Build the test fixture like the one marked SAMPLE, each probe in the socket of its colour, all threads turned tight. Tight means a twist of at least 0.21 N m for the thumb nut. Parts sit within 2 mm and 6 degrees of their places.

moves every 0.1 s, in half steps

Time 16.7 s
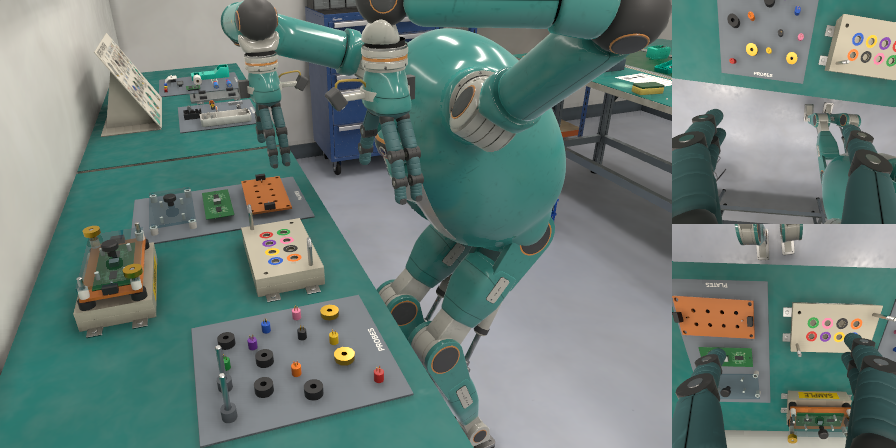C527 R464589504500600500534500406126t500425646i512574647m488574647e447543576 L513574432499600500465500594126t500575645i512426647m488426647e588525430

Rt500501500i500499500m500499500 Lt500499500i500501500m500501500
R500502500t500509500i500491500m500491500 L500502500t500491500i500509500m500509500
R500504500t500507502i500497501m500497501 L500504500t500488500i500512500m500512500
R500506500t500516504i500488503m500488503 L500504500t500489500i500511500m500511500
Rt500502499i500497499m500497499 Lt500492500i500511500m500511500
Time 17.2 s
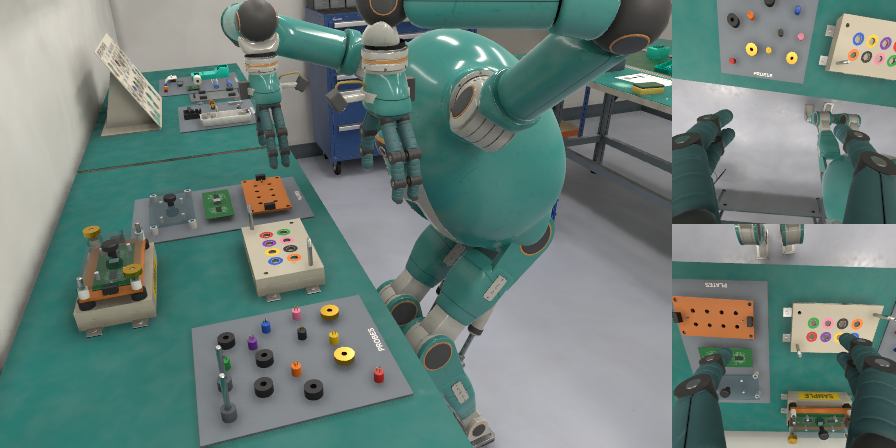C527 R464590504500600500534500406116t500434648i512567648m488567648e447543576 L513575432499600500465500594109t500564646i512438647m488438647e588525430

Rt500499498i500499499m500499499 Lt500493500i500511500m500511500
Rt500496497i500501498m500501498 Lt500494500i500511500m500511500
Rt500501500 Lt500494500i500511500m500511500
Rt500517503i500487502m500487502 Lt500494500i500511500m500511500 B500501500
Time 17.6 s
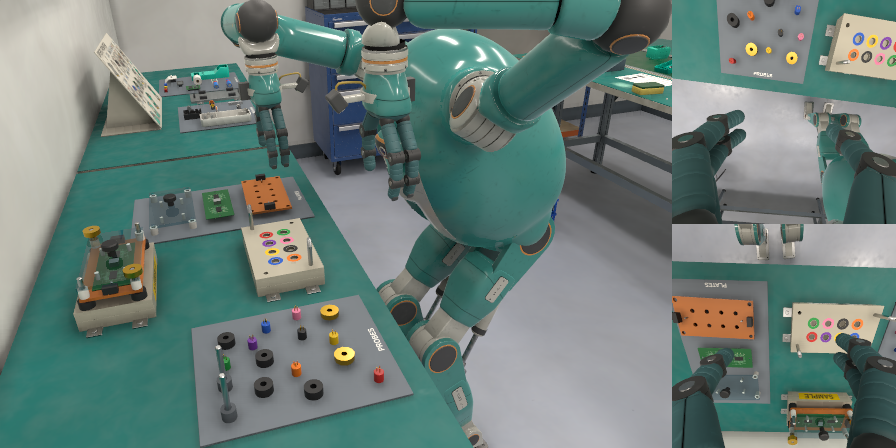C527 R464590504500600500534501406112t500435646i512564647m488564647e447543576 L513575432499600500465500594088t500556646i512451647m488451647e588525430

Rt500504500i500498500m500498500 Lt500493500i500511500m500511500 B501504499
Rt500513500i500491501m500491501 Lt500492500i500511500m500511500 B502510498
Rt500492498i500505499m500505499 Lt500491500i500512500m500512500 B504515496
Ri500505499m500505499 Lt500491500i500512500m500512500 B505520495
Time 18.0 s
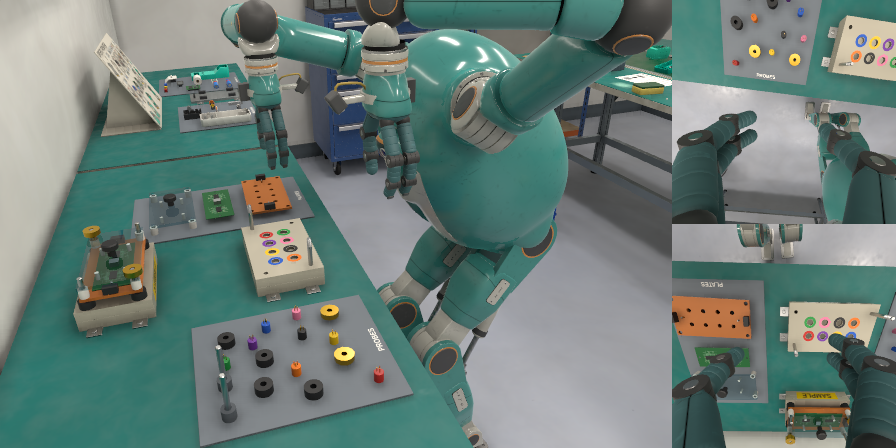C527 R464590501500600500534500406095t500445647i512557648m488557648e448543573 L513575429499600499466500594066t500547646i512464647m488464647e588525426

Lt500491500i500512500m500512500 B506525494
Rt500496499 Lt500490500i500513500m500513500 B507529493
Lt500489500i500513500m500513500 B507531493
Lt500488500i500506500m500506500 B508533492
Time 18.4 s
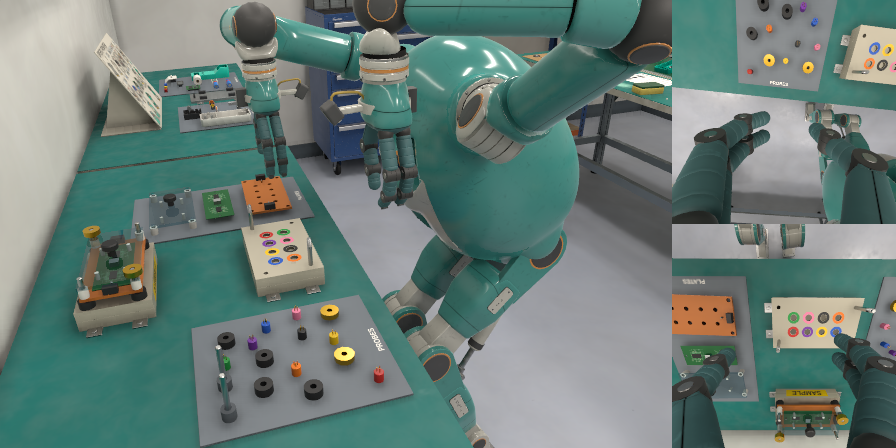C527 R465590490500600500532500405109t500436646i512563647m488563647e450543563 L512575417499600500468500595039t500535646i512479647m488479647e587525413

Lt500487499i500506499m500506499 B508535492
Lt500487499 B509536491
Lt500496499i500504499m500504499 B509536492
Lt500489496i500511497m500511497 B508535492
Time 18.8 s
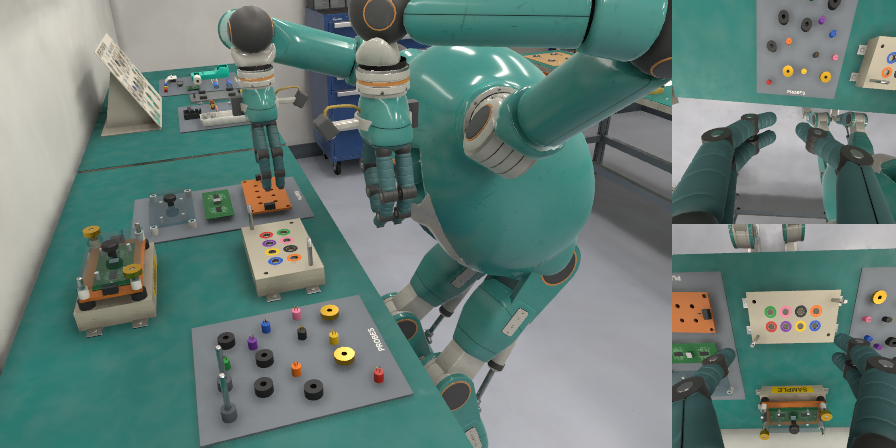C527 R465590477500600500529501404110t500436646i512563647m488563647e452543550 L510575403499600500470500595020t500521645i512484646m488484646e585525397

Lt500495500i500501500m500501500 B508534492
Lt500489497i500506498m500506498 B508531492
Lt500502502i500495502m500495502 B507528493
Lt500502501 B505524495
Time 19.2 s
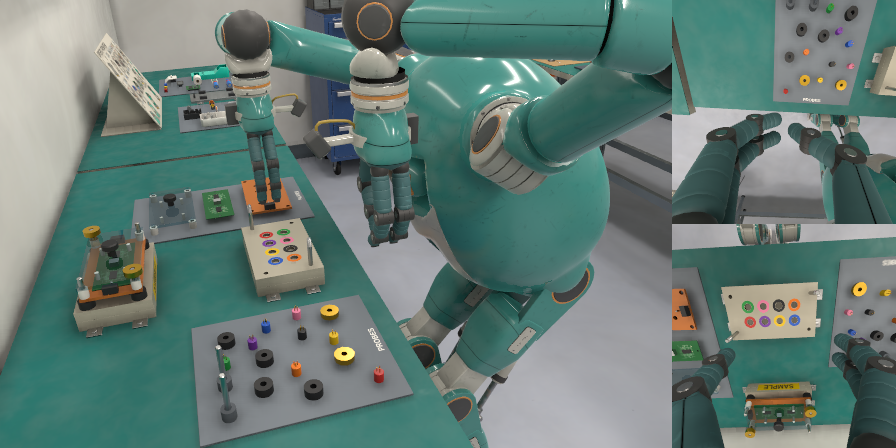C527 R465590465500600501527501404110t500436646i512563647m488563647e453543538 L508575390499600500472500596007t500513643i512489645m488489645e583525382

Lt500503502 B504519496
Lt500501501i500498500m500498500 B503514496
B502509497
B501504499
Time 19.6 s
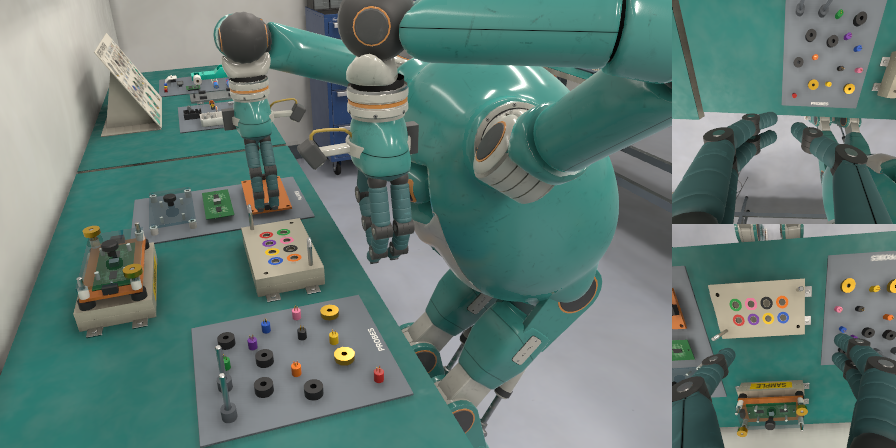C527 R465590459500600501526501403110t500436646i512563647m488563647e454543533 L508575383499600500473500596015t500516645i512485646m488485646e582525375

hold
hold
hold
L498502496502502500500
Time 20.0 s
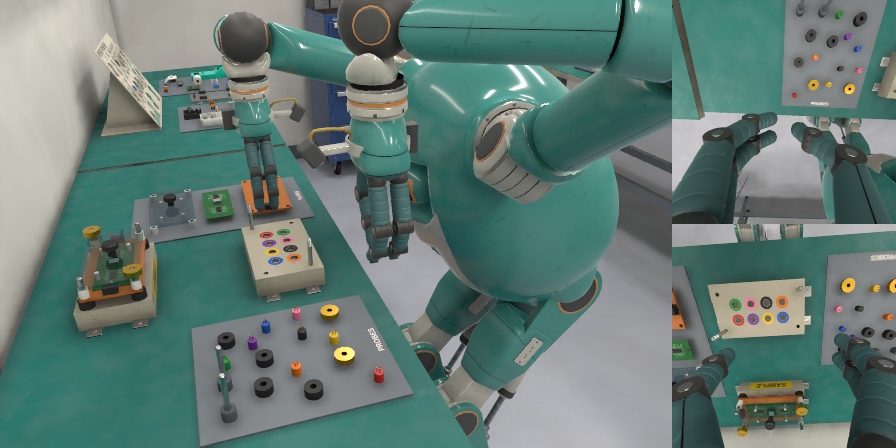C527 R465590459500600500526500403110t500436646i512563647m488563647e454543532 L508575384499600500473500596015t500517646i512485646m488485646e582525375

L494506492504504502500
L487512489506508506500e497524482
L483518487508512508500e493536472
L477524483508516508500e486542467
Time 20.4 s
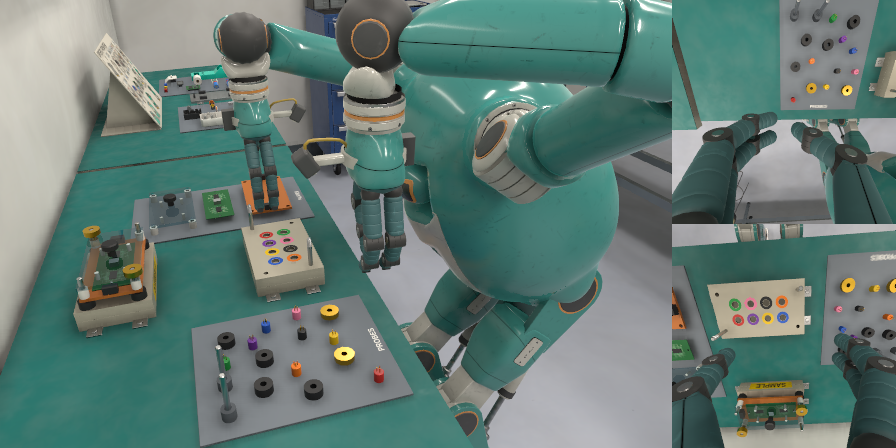C527 R465590459500600500526500403110t500436646i512563647m488563647e454543532 L505578381496600504479495598015t500517646i512485646m488485646e581530371

L467530483510520508500e478548463
L457536488510526510500e468554463
L450540494510530510500e458558464
L442542501508534508500e446554466
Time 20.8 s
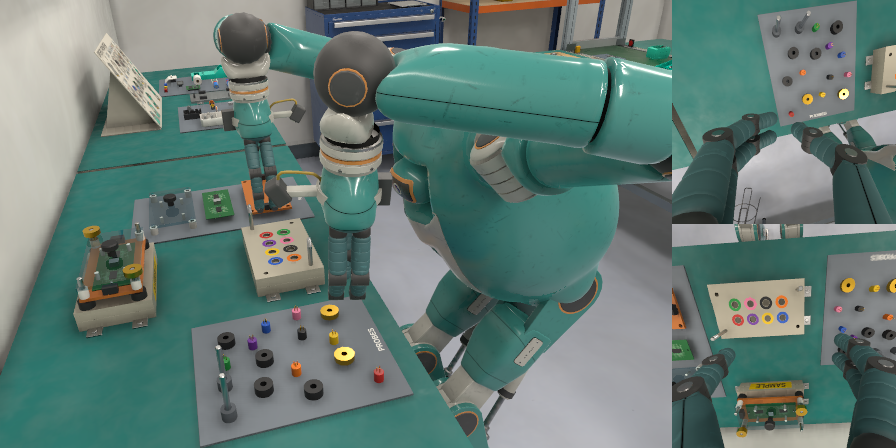C527 R465590459500600500526500403110t500436646i512563647m488563647e454544532 L496585379492599513499486599015t500517646i512485646m488485646e574541363

L434544511504540508500e435550471
L427544521502544508500e423544480
L425542531498546506500e417538486
L418534540494550506500e406522496
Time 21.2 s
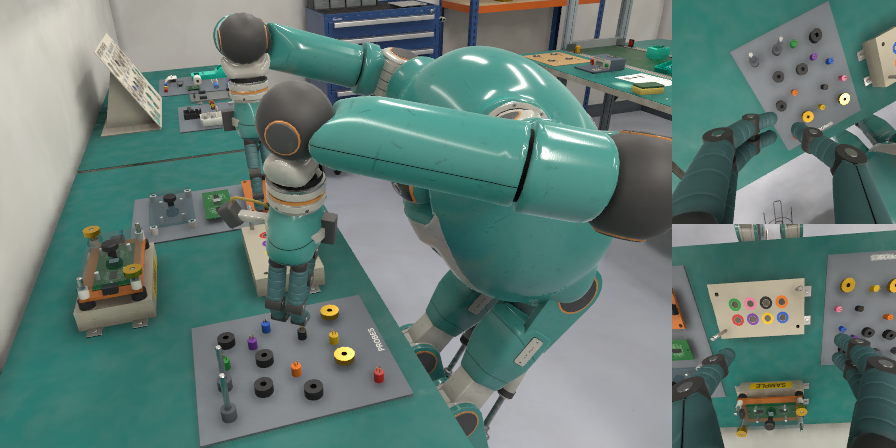C527 R465590459500600501526501403110t500436646i512563647m488563647e454543532 L481594384492598518530485594015t500517646i512485646m488485646e558551358

L422530544490548504500e408514504
L430522543486546505500e414504512
L436516543484544505500e419492520
L442510541482540505500e429486523
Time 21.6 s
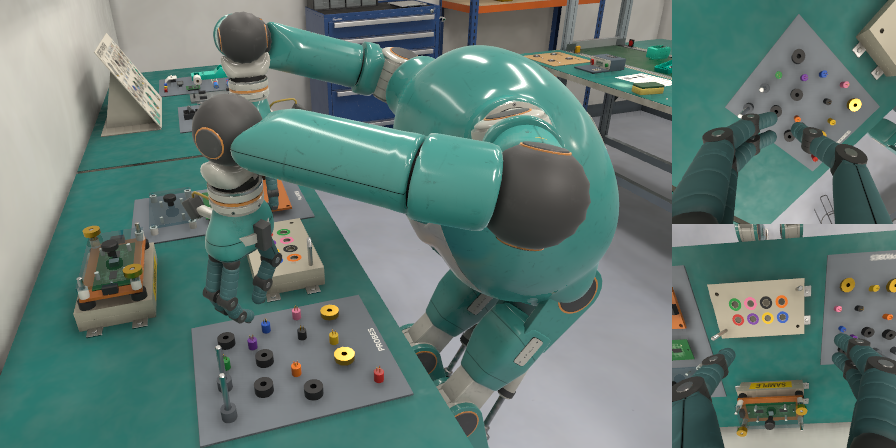C527 R465590459500600501526501403110t500436646i512563647m488563647e454543532 L465599393495599510562495579015t500517646i512485646m488485646e538552361

L450504536482534505500e439482525
L459500530484530503500e449480524
L469498521486524503500e463484520
L479500515488516503500e475488515
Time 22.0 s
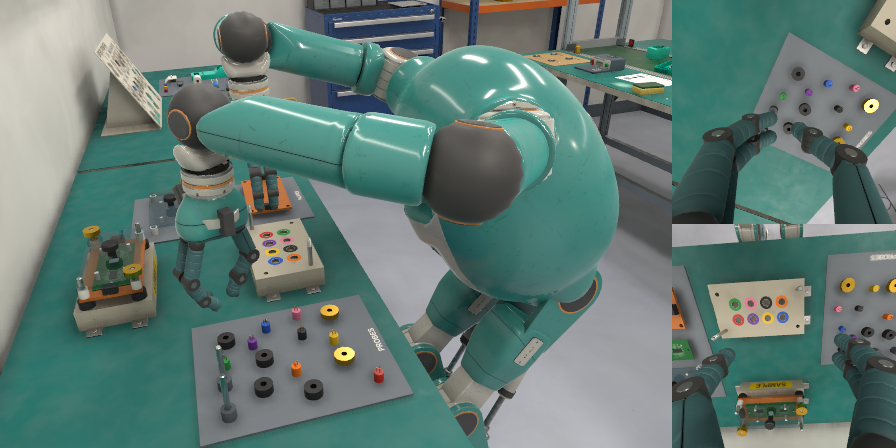C527 R465590459500600500526501403110t500436646i512563647m488563647e454543532 L456599400494600499578505562015t500517646i512485646m488485646e527548366

L486500509492510500500e482492511
L494498504
hold
hold
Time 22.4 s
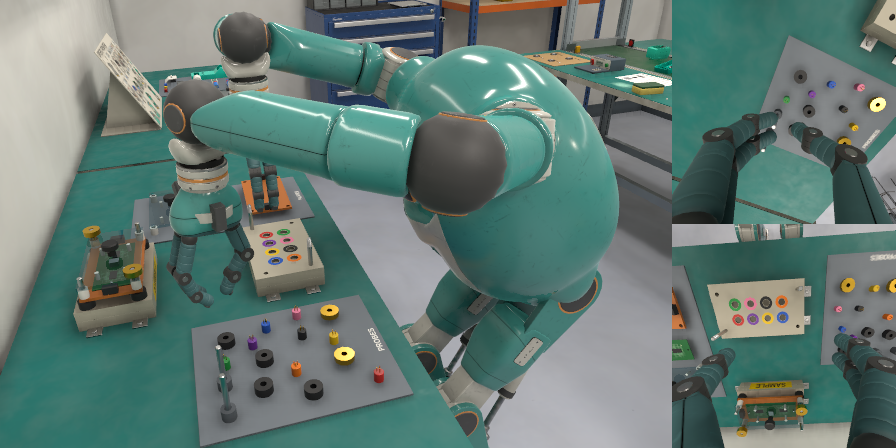C527 R465590459500600500526501403110t500436646i512563647m488563647e454543532 L454599401494600496581508559015t500517646i512485646m488485646e524547368

hold
R496502536500490500500 L500524502
R489506573500480500500 L498550502
R486508597500476500500 L498570504
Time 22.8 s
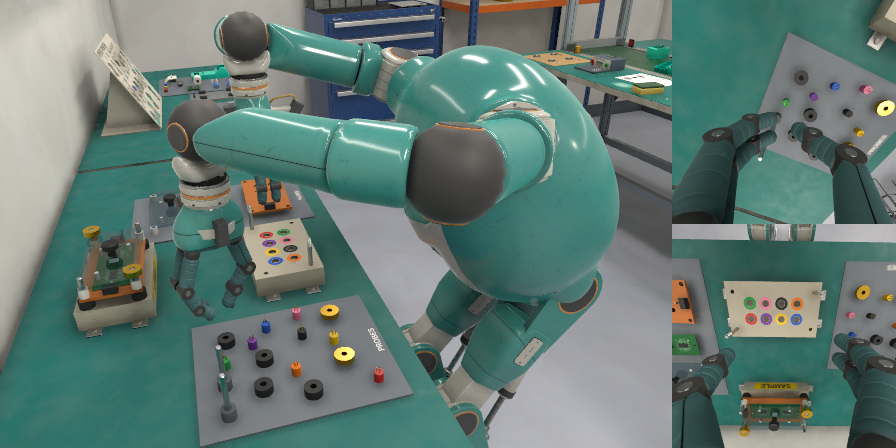C527 R463590469500600500535500406110t500436646i512563647m488563647e452544540 L454606401494600496581508559015t500517646i512485646m488485646e524549367

R485508605500472500500 L498578504
R485508609500470498500e499514612 L500570502
R485508609502470498500e509508612 L500552502
R485508611502472500500 L500528502
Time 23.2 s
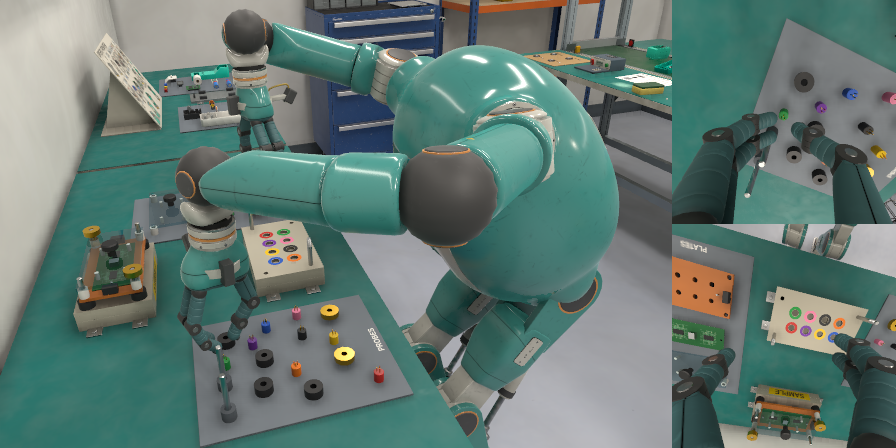C527 R460592493500600500555500417110t500436646i512563647m488563647e452547564 L454620402494600496581507558015t500517646i512485646m488485646e523554367

R485508611502472500500
R485510611502470500500
R485510609500470500500
R485508609500470500500
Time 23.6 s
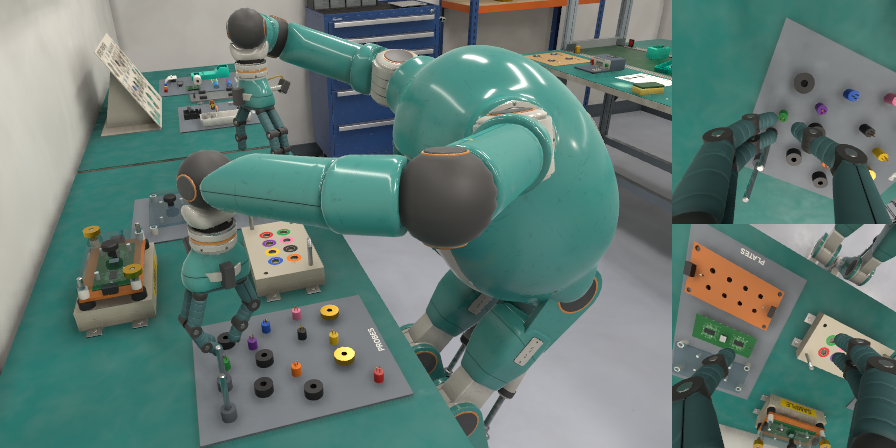C527 R457594517500600499572499431110t500436646i512563647m488563647e460551588 L454620402494600496581508559015t500517646i512485646m488485646e523555367

R485508609502470500500
R487512605502466500500
R486518595502466498500
R489526575502478500500
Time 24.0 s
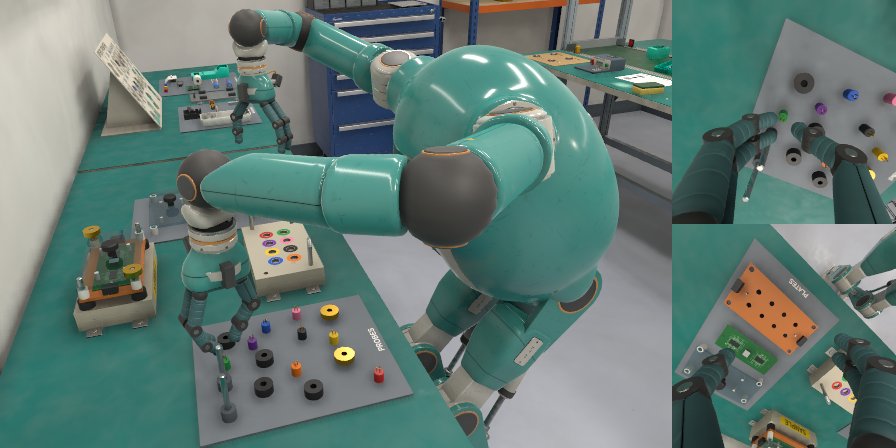C527 R454598539501600500586499449110t500436646i512563647m488563647e475551608 L454620402494600496581508559015t500517646i512485646m488485646e523555367

R492532550
R495522526
R498506508
hold
hold
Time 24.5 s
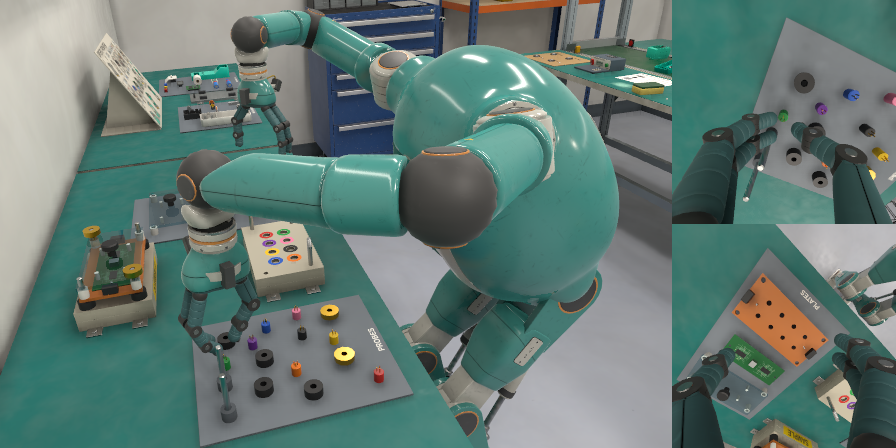C527 R453601544500600500587500450110t500436646i512563647m488563647e481551613 L454620402494600496581508559015t500517646i512485646m488485646e523555367

hold
L500520498498502500500
L498538498
L498540500
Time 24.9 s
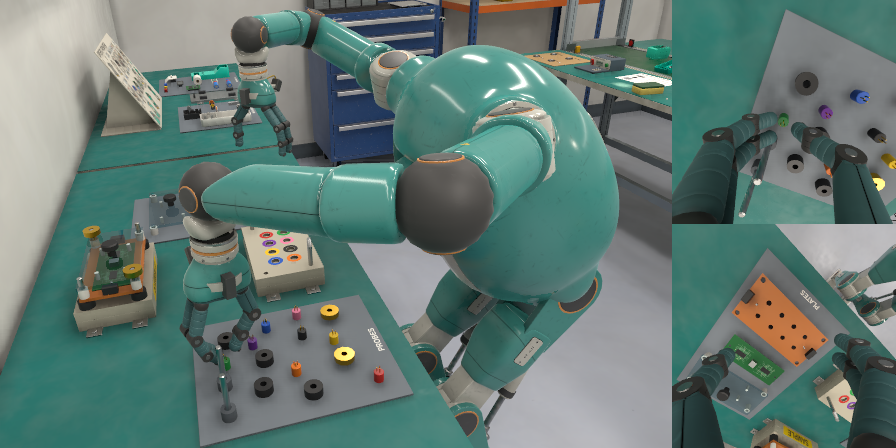C527 R453601544500600500587500450110t500436646i512563647m488563647e481551613 L453625401494600495581508558015t500517646i512485646m488485646e522556367

L500532500498500500500t500496500i500504500m500504500
L500520500t500495500
L500508500t500495500i500504500m500504500
Lt500498500i500501500m500501500
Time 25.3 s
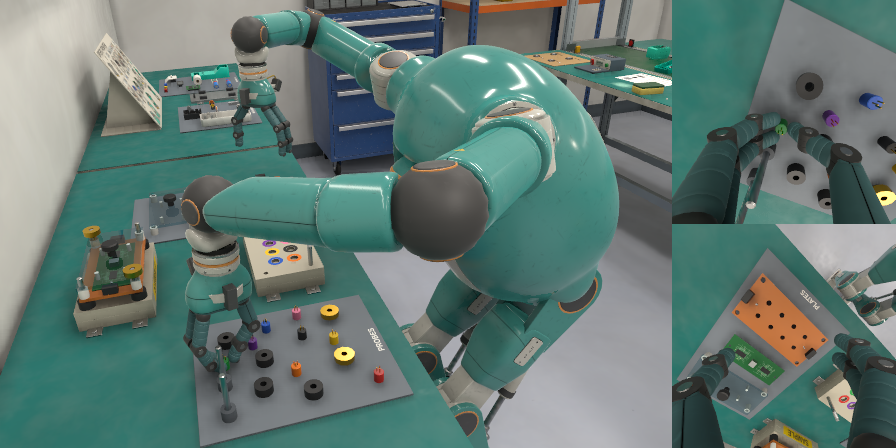C527 R453601544500600500587500450110t500436646i512563647m488563647e481551613 L453629401494600494581509558007t500512646i512488646m488488647e521558367

Lt500495498i500503499m500504499
Lt500497498m500503499
Lt500497499
L500496502
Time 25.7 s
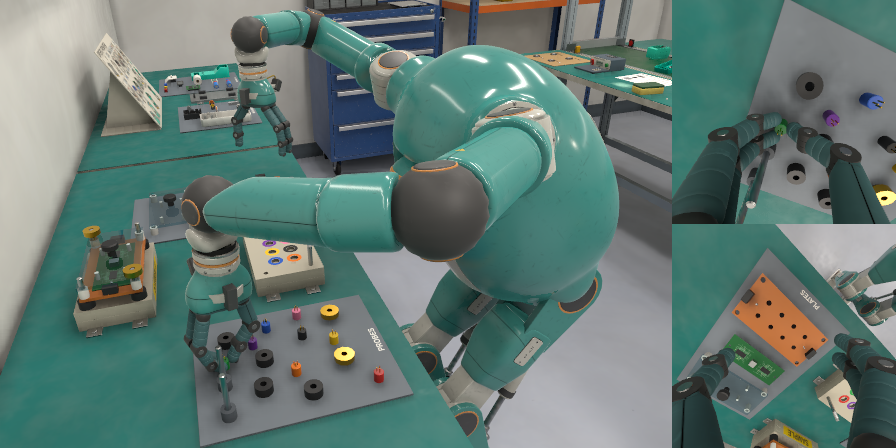C527 R453601544500600500587500450110t500436646i512563647m488563647e481551613 L453629401494600494581509558005t500511645i512489646m488489646e521558367

L502472508m500503499e500484504
L503448522t500497499e498474506
L508442552500494500500e489472513
Re502494500 L512452580500488498500e473476521
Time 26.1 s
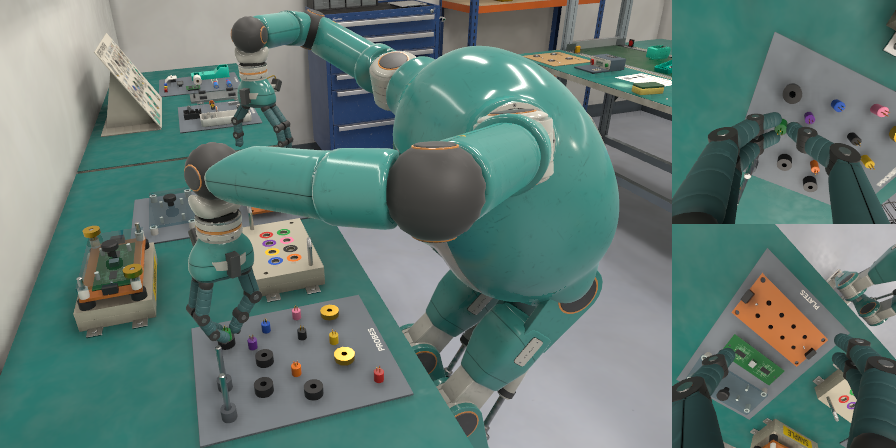C527 R453601544500600500587500450110t500436646i512563647m488563647e481551613 L455619409494600494579509560005t500511645i512489646m488489646e520554368

L514468597500482498500m500504499
L515480603500478500500
L517492603502478498500i500503500
L517496605502480498500t500496499
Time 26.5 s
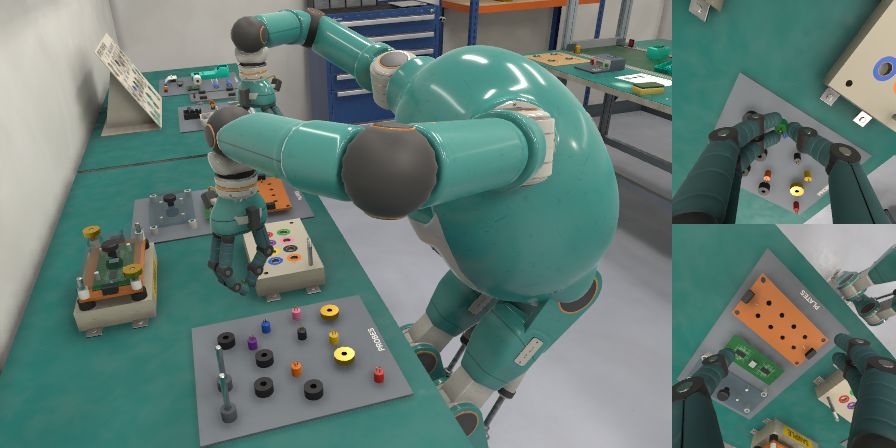C527 R453601544500600500587500450110t500436646i512563647m488563647e481551613 L458615432495600494569508572005t500511645i512490646m488489646e510551376

L517500605500482500500i500503499e442492555
L515500603500482500500e445486561
L515500603500482500500t500495498m500505498
L517500603500480500500
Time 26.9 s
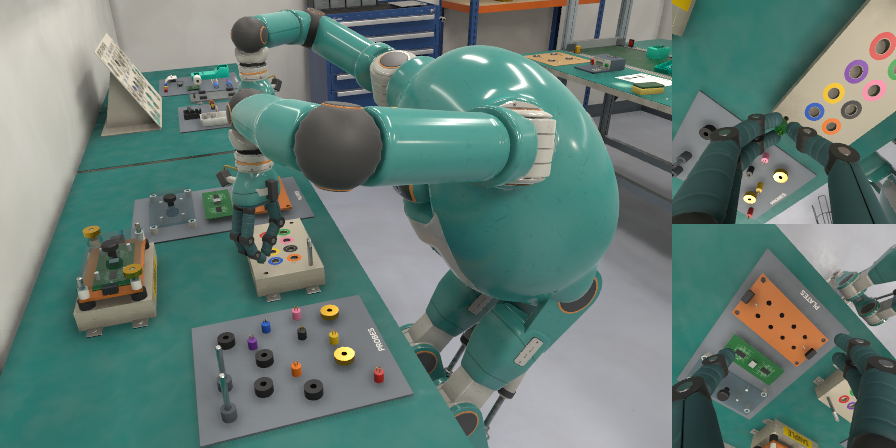C527 R453601544500600500587500450110t500436646i512563647m488563647e481551613 L462615455495600492559509580004t500511645i512490646m488489646e498549389

L517500603502480500500
L515500605502478500500
L513502604500478500500
L515504601500478500500e464494590
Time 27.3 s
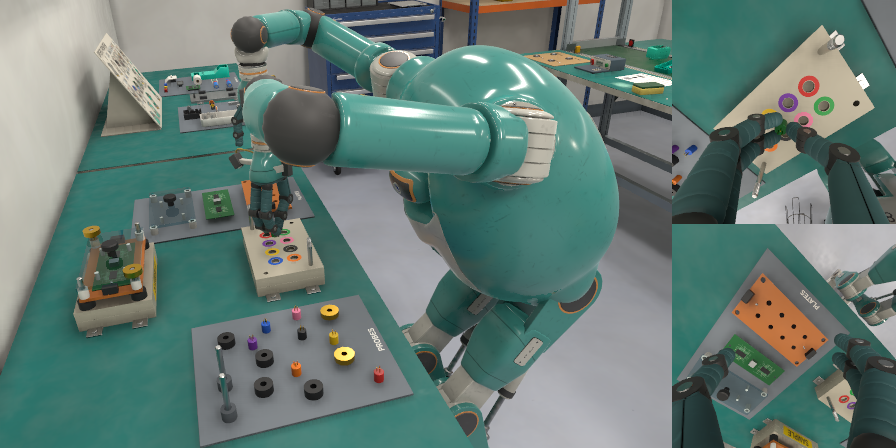C527 R453601544500600500587500450110t500436646i512563647m488563647e481551613 L466616478496600492545509589004t500510645i512490646m488489646e487549407

L512512580500486500500i500503499e475496571
R500500500 L508516554
L503510526t500495498
L502506508
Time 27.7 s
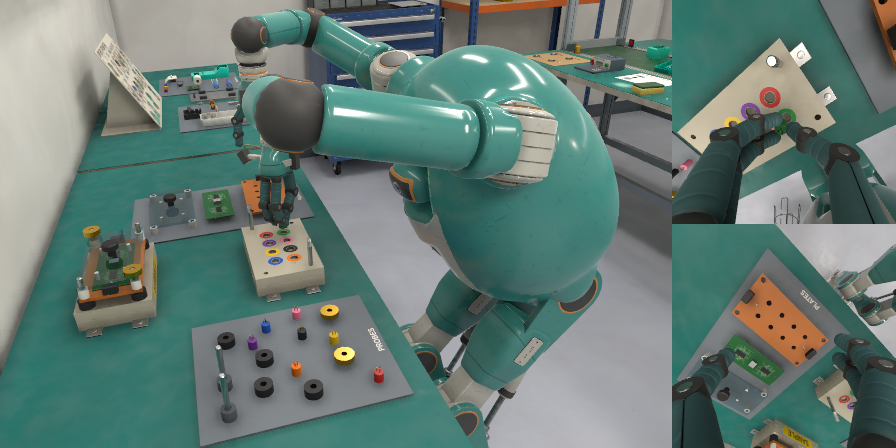C527 R453601544500600500587500450110t500436646i512563647m488563647e481550613 L467618488497600492541509591004t500510645i512490646m488489646e483549419

L500500500502500500500
hold
L500500500
L500506502
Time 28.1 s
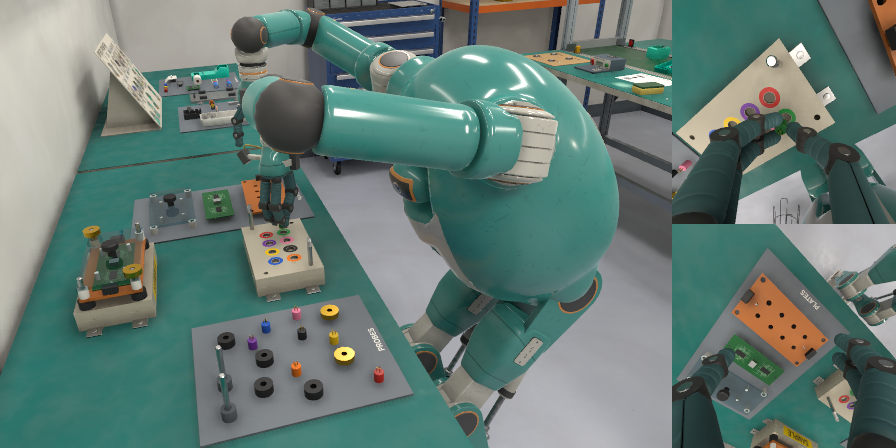C527 R453601544500600500587500450110t500436646i512563647m488563647e481551613 L467618488497600493541508591004t500510645i512490646m488489646e484549419

L500510504
L500512504
L500512504
L500512502
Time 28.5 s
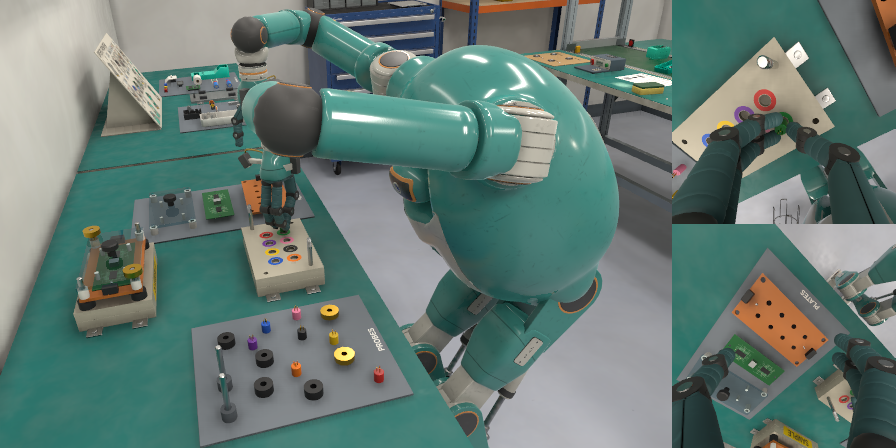C527 R453601544500600500587500450110t500436646i512563647m488563647e481551613 L467621489497600493541508591004t500510645i512490646m488489646e483550420

L500512500t500496499i500502500m500504499
L500508500t500499500i500501500m500501500
L500504500t500501500i500499500m500499500
Lt500503500i500498500m500498500
